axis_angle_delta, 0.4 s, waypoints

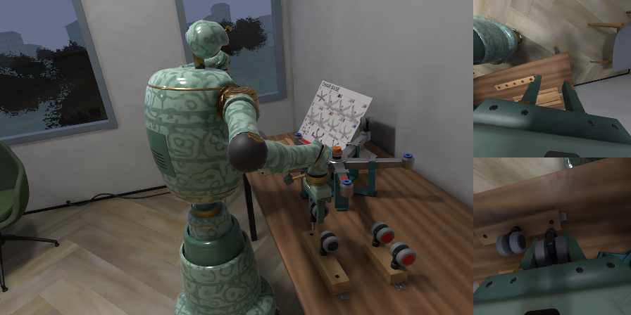R 154 -462 116, -3 1 -100, 43 90 0, 47. L 443 436 303, 1 0 -100, 82 57 1, 42. Base. Camera -489 -1058 737, 49 77 -41, 81 -58 -13

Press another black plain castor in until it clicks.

right position: 11.0 -4.5 8.9; rotation: -0.03 -0.06 1.00 12.3; gripper: 3.7
left position: 0.0 0.0 0.0
base: 0.0 0.0 0.0
